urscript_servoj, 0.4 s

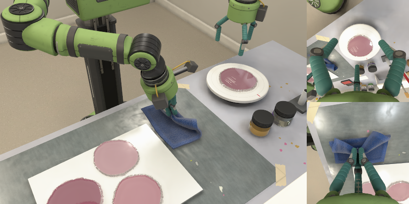R joints 88 30 -94 79 -78 69 -69, 549 -69 899, 1 34 -94, 90 41 16, 7. L joints 87 46 -75 99 90 -103 52, 488 216 982, 0 0 -100, 0 100 0, 102. Torso joints 696. Camera 997 -416 1451, -62 40 -68, 54 84 0
servoj([1.5287, 0.5232, -1.6378, 1.3865, -1.3605, 1.2109, -1.2095]) # right
rq_move(238) # right
servoj([1.5107, 0.8082, -1.3034, 1.7238, 1.5633, -1.7983, 0.9091]) # left
rq_move(0) # left
set_torso([0.696])

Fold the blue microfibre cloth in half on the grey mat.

servoj([1.5291, 0.5353, -1.6398, 1.4072, -1.3646, 1.2010, -1.1651]) # right
rq_move(243) # right
